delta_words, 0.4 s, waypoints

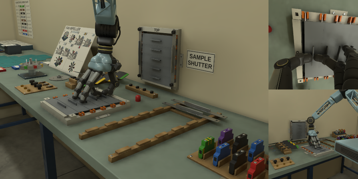R -136 342 1049, -11 99 -8, -77 -14 -62, 1, tips 0 -14 157, 30 101 173, 0 10 161, -30 102 173. Camera 1225, 0 29 96, 100 0 0

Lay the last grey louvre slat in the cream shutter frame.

R right 0 open 18t500490501i500511494m500509499r500511493
